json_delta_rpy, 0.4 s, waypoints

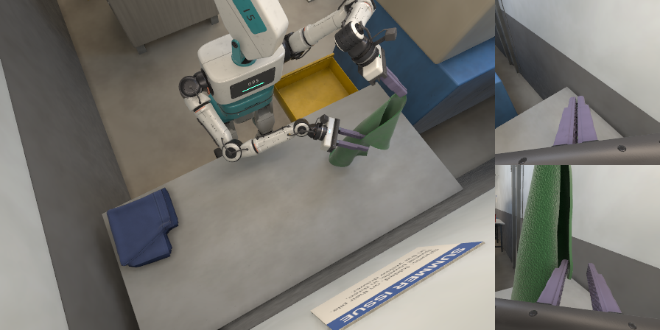R 569 283 1150, 64 76 -7, 76 -64 0, 36. L 521 337 1402, 63 55 -55, 75 -61 26, 3. Base. Camera 770 -307 2154, -31 13 -94, 44 90 -2

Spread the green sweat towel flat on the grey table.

{"right": {"position": {"x": -0.1, "y": 0.0, "z": 0.1}, "grip": 0.00}, "left": {"position": {"x": -0.4, "y": 0.1, "z": 0.4}, "rotation": {"roll": 0.0, "pitch": 0.0, "yaw": 0.1}, "grip": 0.00}}
